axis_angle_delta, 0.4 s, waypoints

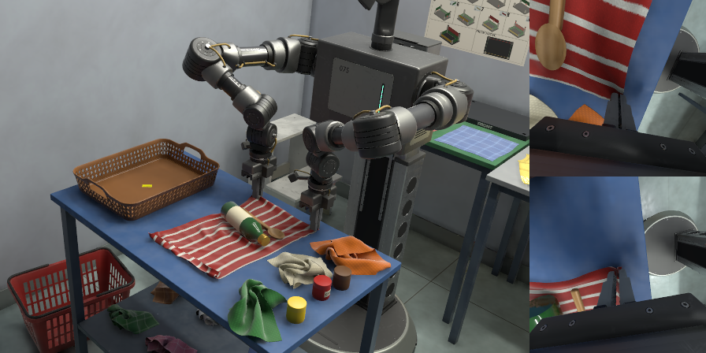R 364 -171 22, 0 0 -100, -100 0 0, 7. L 370 66 22, 0 0 -100, -100 1 0, 2. Base. Camera 1591 918 947, -67 -58 -47, -68 73 7

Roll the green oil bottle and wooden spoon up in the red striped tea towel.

right position: 0.8 -0.2 1.8; rotation: -0.10 0.04 -0.99 4.4; gripper: 0.7
left position: 0.8 -0.1 2.1; rotation: -0.01 0.02 -1.00 4.0; gripper: 0.4
base: 0.0 0.0 0.0
